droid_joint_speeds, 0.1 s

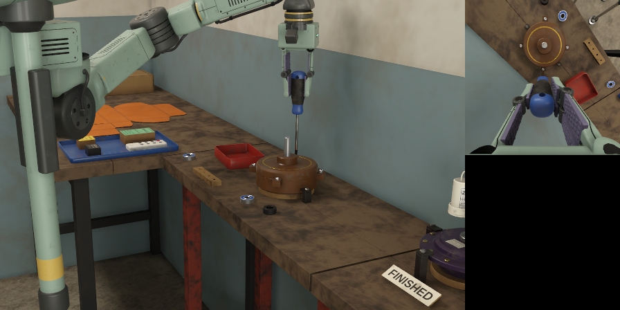R joints -22 108 73 82 75 108 90, 733 -197 1024, 3 0 -100, -43 90 -2, 31. Torso joints 603. Base. Camera -400 -1068 1282, 69 66 -28, 69 -72 0

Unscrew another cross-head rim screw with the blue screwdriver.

[0.06, -0.11, -0.10, -0.11, 0.09, 0.16, 2.16, 0.82, -0.002, 0.000, 0.000, 0.00]
